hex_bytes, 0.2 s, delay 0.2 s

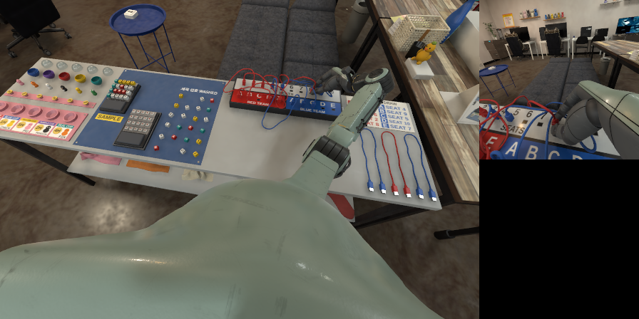R 332 602 671, -61 78 16, 27 1 96, 0, tips 18 42 148, 22 67 150, 8 53 75, -14 52 67. Base. Camera 666, 0 88 47, 100 0 0

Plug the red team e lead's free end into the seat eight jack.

7FC81780D7FC8077FFFF4800800800800800800800800800800800800800800800
